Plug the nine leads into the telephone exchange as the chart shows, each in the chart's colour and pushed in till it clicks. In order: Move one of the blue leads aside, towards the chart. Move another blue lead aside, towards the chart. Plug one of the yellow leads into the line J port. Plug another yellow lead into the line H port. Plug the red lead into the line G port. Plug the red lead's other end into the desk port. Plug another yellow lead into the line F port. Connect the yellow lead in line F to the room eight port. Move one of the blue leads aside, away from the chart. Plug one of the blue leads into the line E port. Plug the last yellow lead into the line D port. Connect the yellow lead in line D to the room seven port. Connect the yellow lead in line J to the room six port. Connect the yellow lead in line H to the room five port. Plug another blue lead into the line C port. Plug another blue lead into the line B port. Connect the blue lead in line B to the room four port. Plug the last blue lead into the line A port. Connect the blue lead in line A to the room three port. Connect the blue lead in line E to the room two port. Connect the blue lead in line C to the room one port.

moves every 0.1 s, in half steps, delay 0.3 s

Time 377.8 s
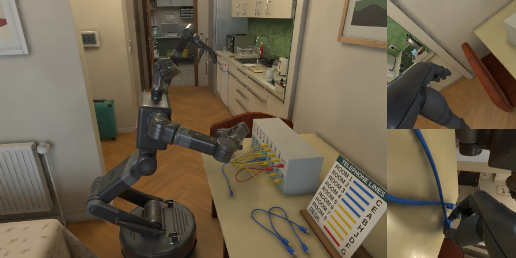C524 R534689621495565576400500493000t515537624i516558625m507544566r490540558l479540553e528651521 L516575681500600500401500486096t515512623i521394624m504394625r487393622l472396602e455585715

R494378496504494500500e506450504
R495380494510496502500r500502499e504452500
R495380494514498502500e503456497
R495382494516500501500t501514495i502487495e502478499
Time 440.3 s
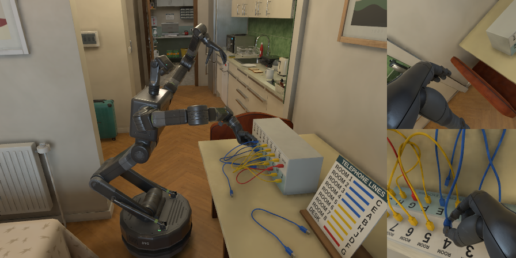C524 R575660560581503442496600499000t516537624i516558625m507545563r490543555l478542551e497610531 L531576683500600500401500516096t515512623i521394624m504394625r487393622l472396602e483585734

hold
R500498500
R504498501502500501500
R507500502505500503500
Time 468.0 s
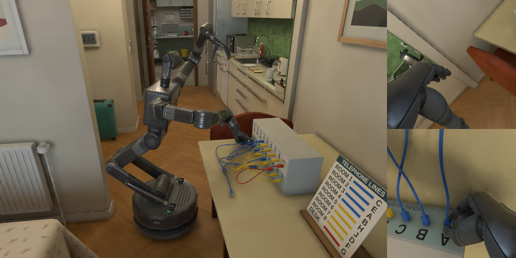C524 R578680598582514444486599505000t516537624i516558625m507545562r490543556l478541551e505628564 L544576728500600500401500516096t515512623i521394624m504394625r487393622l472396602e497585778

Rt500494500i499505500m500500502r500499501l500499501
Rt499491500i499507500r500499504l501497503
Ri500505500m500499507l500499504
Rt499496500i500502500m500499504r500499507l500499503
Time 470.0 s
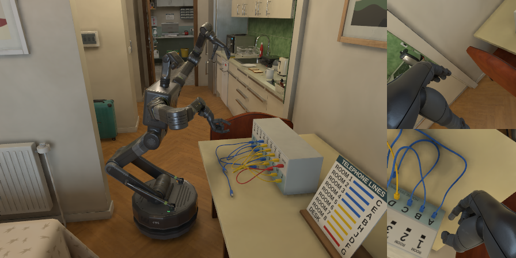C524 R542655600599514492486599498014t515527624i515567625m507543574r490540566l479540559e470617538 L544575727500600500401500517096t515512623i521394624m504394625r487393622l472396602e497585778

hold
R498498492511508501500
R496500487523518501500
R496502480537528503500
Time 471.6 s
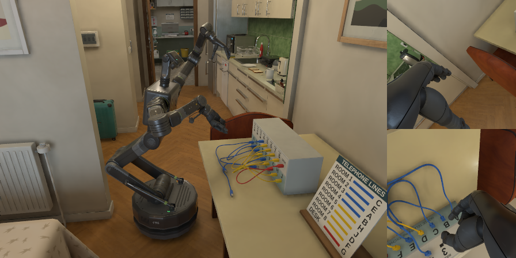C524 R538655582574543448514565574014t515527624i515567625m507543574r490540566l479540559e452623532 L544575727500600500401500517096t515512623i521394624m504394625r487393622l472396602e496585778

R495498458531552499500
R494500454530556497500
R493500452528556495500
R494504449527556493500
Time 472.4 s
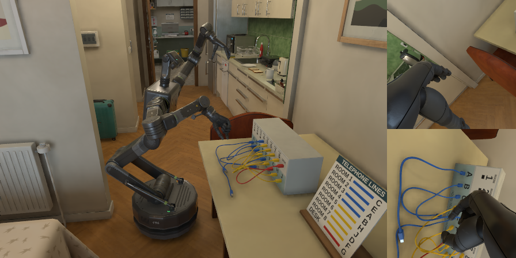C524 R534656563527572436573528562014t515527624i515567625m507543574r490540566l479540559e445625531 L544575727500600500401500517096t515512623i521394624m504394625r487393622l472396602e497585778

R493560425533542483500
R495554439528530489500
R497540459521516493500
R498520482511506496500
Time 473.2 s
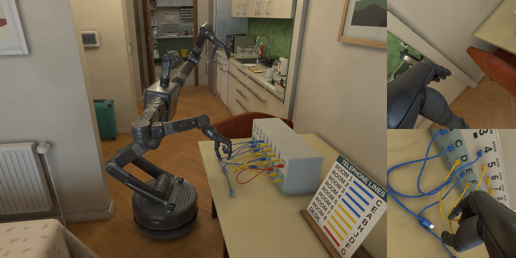C524 R531674539507591458598500518014t515527624i515567625m507543574r490540566l479540559e430630531 L544575727500600500401500517096t515512623i521394624m504394625r487393622l472396602e496585778

hold
R501498504
R502498506
hold
hold
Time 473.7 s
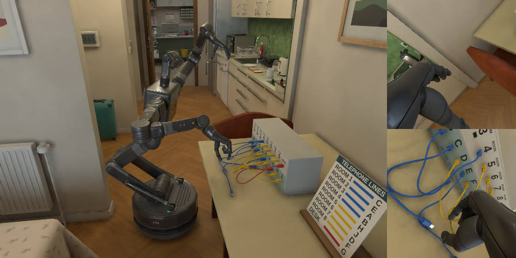C524 R531674539507590458598500518014t515527624i515567625m507543574r490540566l479540559e430630531 L544575727500600500401500517096t515512623i521394624m504394625r487393622l472396602e497585778

hold
R499508503491496497500
R501520504481494493500
R502530506473492494500
R503532510468492493500
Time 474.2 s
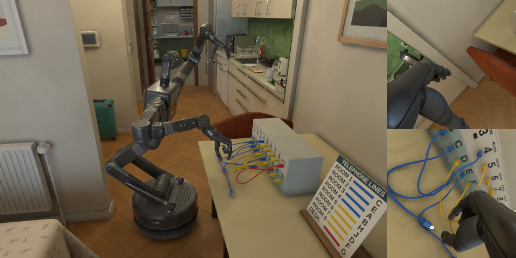C524 R532674540507590458598500518014t515527624i515567625m507543574r490540566l479540559e430630531 L544575727500600500401500517096t515512623i521394624m504394625r487393622l472396602e497585778

R501534508468490491500
R501536508468490491500
R502534508475492493500
R504530507482494495500
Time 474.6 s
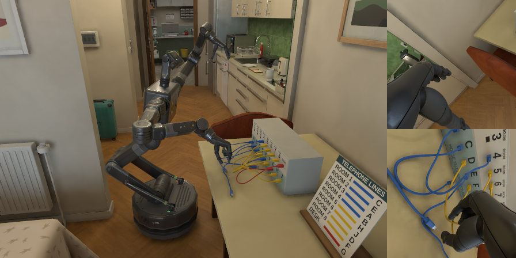C524 R533679540514581443597500523014t515527624i515567625m507543574r490540566l479540559e431631531 L544575727500600500401500517096t515512623i521394624m504394625r487393622l472396602e497585778

R503522501489496497500
R503514501495498497500
R505508503497500499500
R508506504
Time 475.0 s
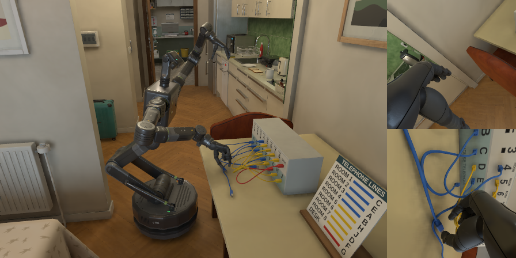C524 R534686541522568430596500529014t515527624i515567625m507543574r490540566l479540559e434632531 L544575727500600500401500517096t515512623i521394624m504394625r487393622l472396602e497585778

R509504503
R509504503
R509506503t501500501e516496499
R507504502
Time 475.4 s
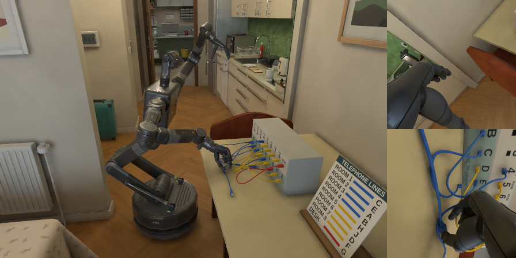C524 R535689542523565428595500530014t515526624i515567625m507543574r490540566l479540559e436633531 L544575727500600500401500517096t515512623i521394624m504394625r487393622l472396602e496585778

R505502503
hold
hold
hold
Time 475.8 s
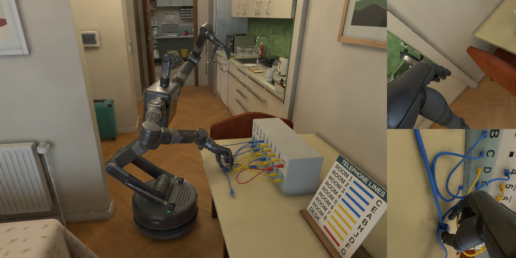C524 R537690542523565428595500530014t515526625i515567625m507543574r490540566l479540559e439632531 L544575727500600500401500517096t515512623i521394624m504394625r487393622l472396602e497585778

Rt500507499i500496500
hold
Ri500495500
Rt500504500i500495500
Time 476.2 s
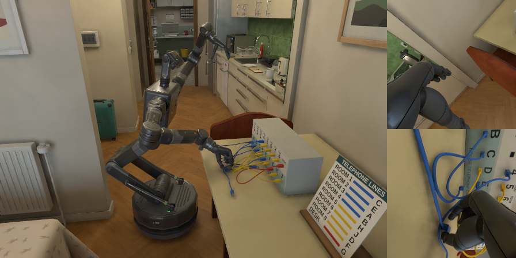C524 R537691542523566428595500530014t515526625i515567625m507543574r490540566l479540559e439633531 L544575727500600500401500517096t515512623i521394624m504394625r487393622l472396602e497585778

Ri500495500
Rt500503500i501495500
Rt500499500
Rt501510497i502490497m500500499r500500499
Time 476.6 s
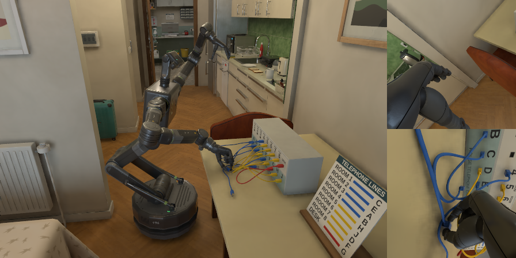C524 R537691542523566428595500530005t515533624i515561625m507543574r490540566l479540559e439633531 L544575727500600500401500517096t515512623i521394624m504394625r487393622l472396602e497585778

Rt502521493i503480492m500500497r500500497l500500498
Rt503528488i505474487
Rm500500497r500500497l501500497
Rt503526489m500500497r500500497
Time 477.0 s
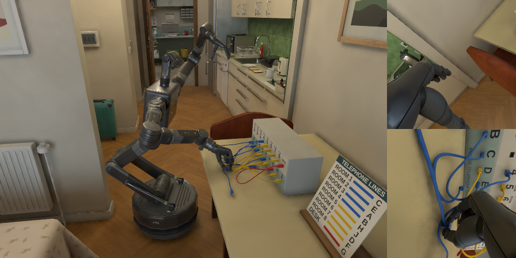C524 R537691542523566428595500530002t515534624i516558626m507543574r490540566l479540559e439633531 L544575727500600500401500517096t515512623i521394624m504394625r487393622l472396602e497585778

Rm500500497r500500497l501501498
Rm500500497r500500497l500500498
hold
R501484502t503528488i505473487m500500497r500501497l500500498
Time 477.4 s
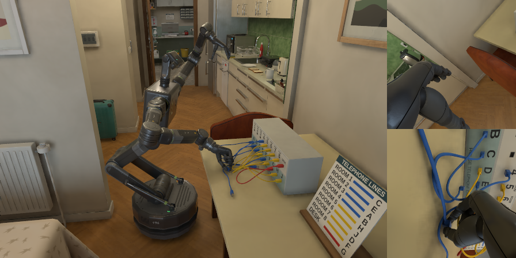C524 R537691542523566428595500530000t515536624i516557625m507544570r490540562l479540556e439633531 L544575727500600500401500517096t515512623i521394624m504394625r487393622l472396602e497585778

R502460506i506472486m500500497l500501498
R502432508498494507500t504528487m500500497r500501497l500501498
R503412510493482519500t504528487m500501498
R506406511488472529500m500501498r500501498l500501499
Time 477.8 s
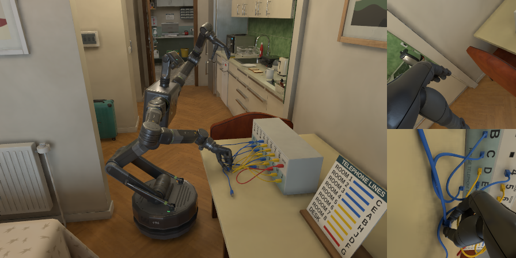C524 R537690542523566428595500530000t515536624i516557625m507544567r490540559l479540554e439632531 L544575727500600500401500517096t515512623i521394624m504394625r487393622l472396602e497585778

R504416511484466535500l500501499
R502430512480464538500
R502438514478464536500
R501446523477464534500
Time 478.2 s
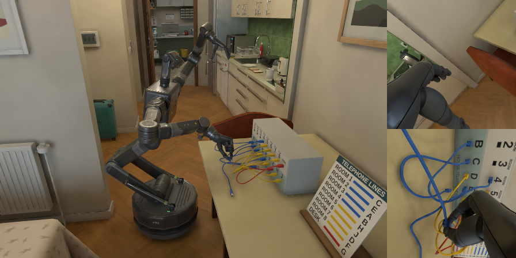C524 R538671544524565428589516543000t515537624i516557625m507545563r490542556l478541551e439629531 L544575727500600500401500517096t515512623i521394624m504394625r487393622l472396602e497585778

R498454532475462533500e543470503
R496466539472462530500
R494476546469464527500
R491488551469464527500
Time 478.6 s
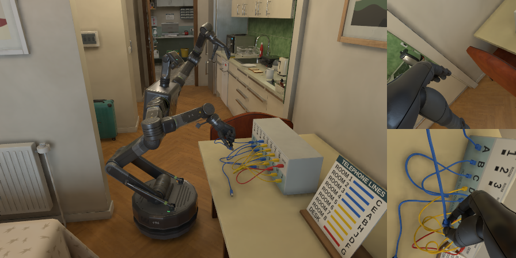C524 R539659547527560425570542558000t515537624i516557625m507545563r490542556l478542551e445626531 L544575727500600500401500517096t515512623i521394624m504394625r487393622l472396602e497585778

R491494551468466525500
R494500552465464522500
R498502553462464518500
R509504548461464516500
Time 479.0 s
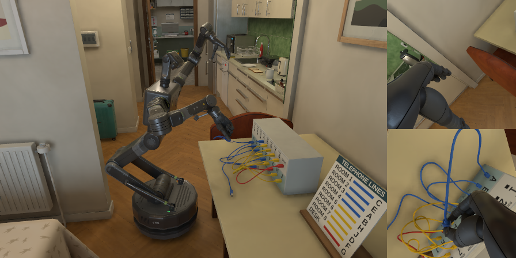C524 R538654557537550421541567561000t515537624i516557625m507545563r490542556l478542551e454620533 L544575727500600500401500517096t515512623i521394624m504394625r487393622l472396602e497585778

R526504536463466516500
R540506521462466512500e549484522
R550506507461464508500e540490521
R559508500460464506500e532494515
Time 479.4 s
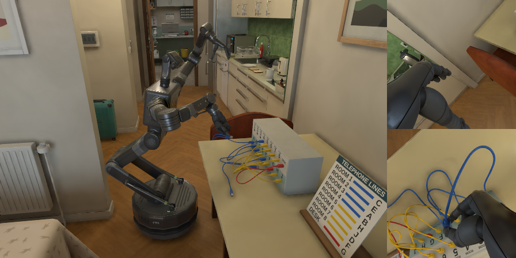C524 R539654567552534421514587547000t515537624i516557625m507545563r490542556l478542551e465617536 L544575727500600500401500517096t515512623i521394624m504394625r487393622l472396602e497585778

R565514498459464504500
R576516503465468501500
R586522506475476500500
R582520508485484499500
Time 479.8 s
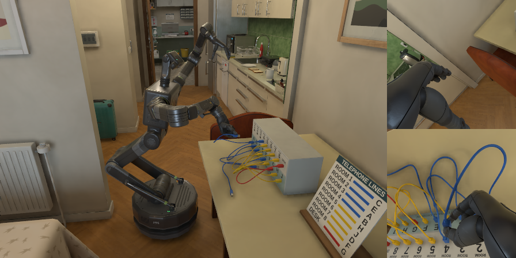C524 R551655570569516430498598521000t515537624i516557625m507545563r490542556l478542551e475614541 L544576727500600500401500517096t515512623i521394624m504394625r487393622l472396602e497585778

R561514506
R535506504
hold
R500498500
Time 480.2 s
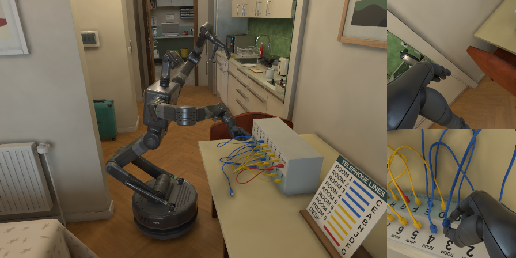C524 R569659572581503442496600500000t515537624i516557625m507545563r490542556l478542551e484616546 L544576727500600500401500516096t515512623i521394624m504394625r487393622l472396602e496585778

hold
hold
hold
hold
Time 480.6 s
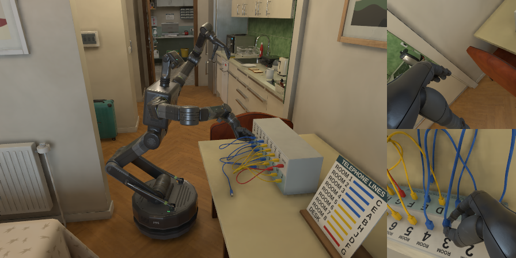C524 R574660572582503442496600500000t515537624i516557625m507545563r490542556l478542551e487617548 L544575727500600500401500517096t515512623i521394624m504394625r487393622l472396602e496585779

R497498497
hold
hold
hold
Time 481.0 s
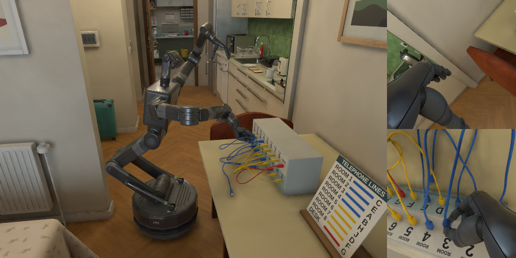C524 R574660572582503442496600500000t515537624i516557625m507545563r490542556l478542551e487617548 L544575727500600500401500517096t515512623i521394624m504394625r487393622l472396602e496585779

R503500501500502500500
R508502504500504500500
R510500505
R511498503
R511496501
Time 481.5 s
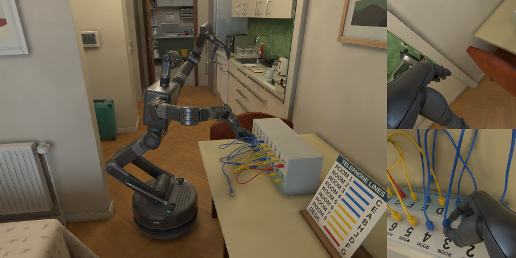C524 R574661572581503442496600500000t515537624i516557625m507545563r490542556l478542551e487617548 L544575727500600500401500517096t515512623i521394624m504394625r487393622l472396602e496585778

R508498499
R506498500
R504498501
R503496501
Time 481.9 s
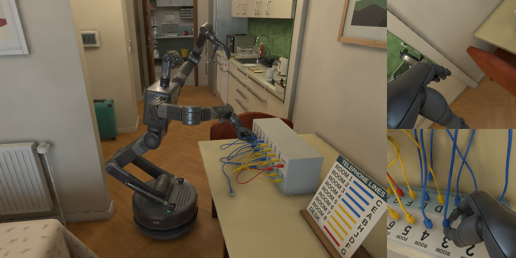C524 R577661573581503441496600500000t515537624i516557625m507545563r490542556l478542551e490617550 L544575727500600500401500517096t515512623i521394624m504394625r487393622l472396602e496585778

hold
hold
hold
R504496501499502503500t504532484i507467482r499501500
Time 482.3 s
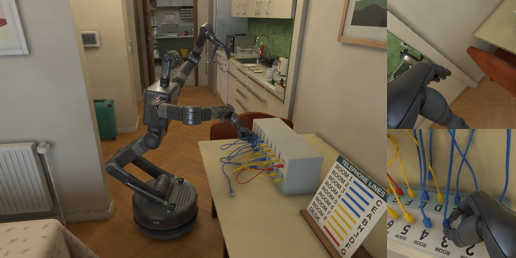C524 R578661573581503441496600500000t515537624i516557625m507545563r490542556l478542551e490617551 L544575727500600500401500517096t515512623i521394624m504394625r487393622l472396602e496585778

R508496504499502504500t504537480i508463477e512488513
R512494505500502506500t504538479i508462476
R516494503500502506500
R518494505500500506500
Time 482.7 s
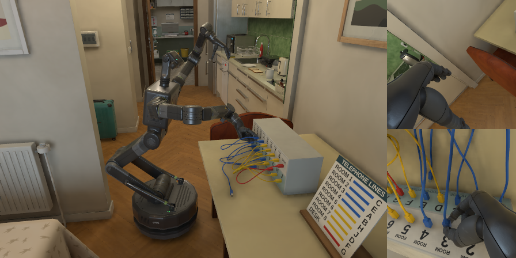C524 R578661573580505440494600500000t516537624i516557625m507545563r490543556l478542551e492616552 L544575727500600500401500517096t515512623i521394624m504394625r487393622l472396602e497585778

R522496503500498506500
R526496502499498504500
R528498504499498503500
hold
